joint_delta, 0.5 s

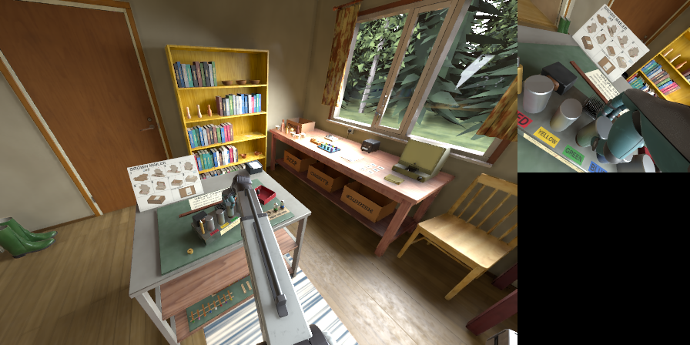R joints 25 95 122 19 -63 -33, 703 -226 146, 0 -1 -100, 100 9 0, 31, tips 16 25 122, 25 70 123, 7 72 123, -8 29 71, -16 30 62. Torso joints 588. Base. Camera 24 114 798, 67 -54 -51, -63 -78 0

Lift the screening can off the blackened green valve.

R500511501498489504486t504539481i497479494m499478491r500498494l500501497 B500500500
